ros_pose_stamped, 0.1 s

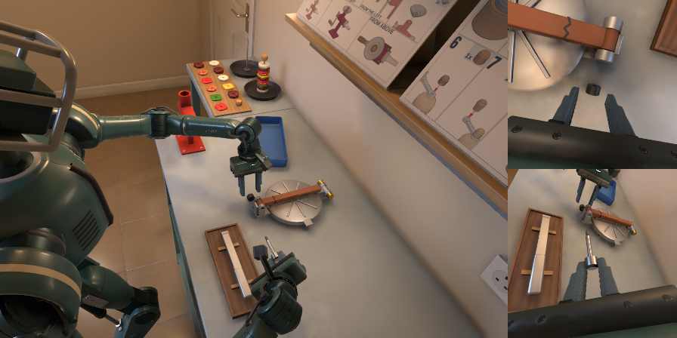R 513 -110 131, 27 81 -52, 80 12 59, 19. L 530 217 37, 2 -17 -98, -99 -15 0, 42. Base. Camera 311 -555 841, 21 72 -66, 97 -24 5
right_pose: {position: {x: 0.5132, y: -0.1096, z: 0.1309}, orientation: {x: -0.465, y: -0.738, z: -0.474, w: 0.117}}
right_gripper: {position: 0.0186}
left_pose: {position: {x: 0.5304, y: 0.2175, z: 0.0373}, orientation: {x: 0.754, y: -0.651, z: 0.065, w: 0.059}}
left_gripper: {position: 0.0422}
base: {forward: 0.0000, left: 0.0000, turn_left: 0.000}

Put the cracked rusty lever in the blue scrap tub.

right_pose: {position: {x: 0.5130, y: -0.1098, z: 0.1309}, orientation: {x: -0.465, y: -0.738, z: -0.474, w: 0.117}}
right_gripper: {position: 0.0004}
left_pose: {position: {x: 0.5339, y: 0.2140, z: 0.0783}, orientation: {x: 0.762, y: -0.641, z: 0.070, w: 0.057}}
left_gripper: {position: 0.0456}
base: {forward: -0.0001, left: -0.0001, turn_left: 0.000}
